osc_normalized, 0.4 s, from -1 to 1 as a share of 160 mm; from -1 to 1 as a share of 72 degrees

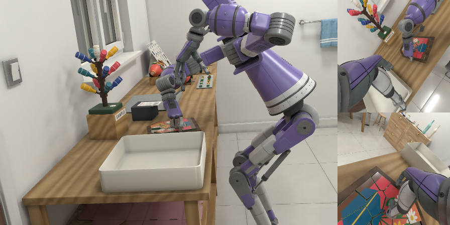R 357 274 17, 4 -9 -100, -48 87 -10, 29, tips 16 16 107, 16 77 108, 6 44 66, -10 42 59. L 231 412 285, -27 18 -94, -94 16 30, 96, tips 15 12 123, 21 -106 124, 4 -106 125, -12 -107 122. Base. Camera -87 1833 560, 28 -92 -27, -96 -26 -11

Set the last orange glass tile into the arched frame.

[0.000, -0.001, 0.031, 0.000, 0.000, 0.000, 0.37, 0.000, 0.000, 0.000, 0.000, 0.000, 0.000, 0.000, -0.001, 0.023, 0.000, -0.004, 0.023, 0.000, 0.000, 0.000, 0.000, 0.000, 0.000, -1.00, 0.000, 0.000, 0.000, 0.000, 0.000, 0.000, 0.000, 0.000, 0.000, 0.000, 0.000, 0.000, 0.000, 0.000, 0.000]
